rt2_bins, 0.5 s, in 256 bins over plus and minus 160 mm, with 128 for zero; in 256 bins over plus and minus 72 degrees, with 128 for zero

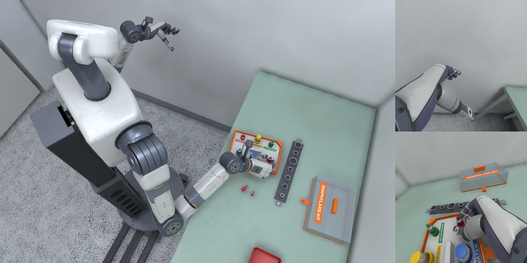R 514 -380 62, 73 21 -65, 28 -96 0, 11, tips 15 28 125, 15 65 125, 7 44 69, -10 40 63, -21 39 56. L 483 306 233, 53 -52 -67, -70 -71 0, 96, tips 15 12 123, 21 -106 124, 4 -106 125, -13 -107 122, -28 -104 102. Base. Camera 32 -570 1171, 25 39 -89, 82 -57 -2

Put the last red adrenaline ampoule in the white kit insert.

0 128 128 154 128 128 128 227 128 128 128 128 128 128 128 128 129 128 128 130 128 128 131 128 128 128 128 128 128 0 128 128 128 128 128 128 128 128 128 128 128 128 128 128 128 128 128 128
